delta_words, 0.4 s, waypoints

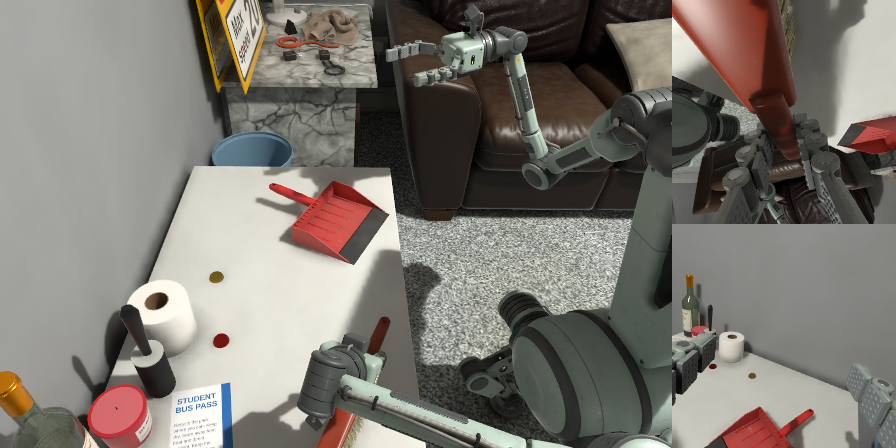R 128 401 913, -94 9 -34, -34 3 94, 116. L 58 698 457, 29 72 63, -91 0 42, 21. Camera 782, 0 66 75, 100 0 0

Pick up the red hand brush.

R right 0 tipaway 0 L right 10 down 16 near 2 tipnear 1 cw 4 close 21
